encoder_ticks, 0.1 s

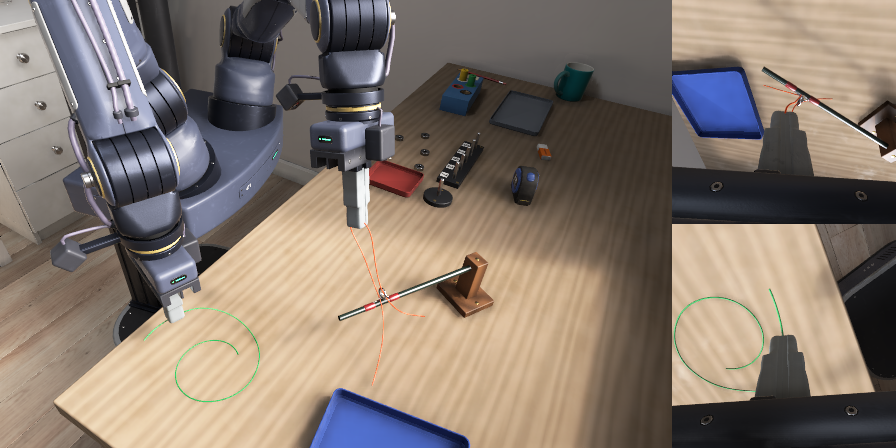R joints 26 4 -24 123 -17 39 -94, 242 -449 820, 1 0 -100, -83 56 -1, 0. L joints -55 73 5 31 -17 74 40, 453 -339 955, 19 -26 -95, 34 92 -19, 0. Torso joints 420. Camera 531 -775 1300, -18 76 -63, 96 28 6
2342,2092,1772,3442,1855,2495,978,0,1426,2879,2105,2406,1854,2886,2500,0,420

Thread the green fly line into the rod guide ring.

2316,2078,1781,3419,1850,2545,1102,0,1418,2836,2115,2419,1851,2940,2435,1,420
